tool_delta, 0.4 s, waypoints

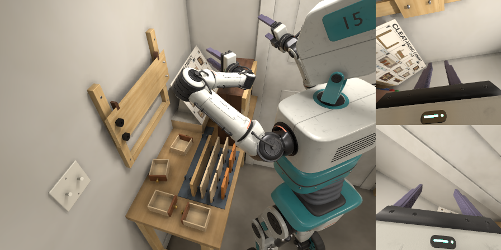R 317 527 1161, -31 0 95, 43 89 14, 104. L 40 567 1014, -49 1 87, 0 -100 2, 40. Base. Camera 1040, -8 70 71, 99 11 0

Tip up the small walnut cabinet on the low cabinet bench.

R444561452516462514500 L487499497504489450500 B500500500
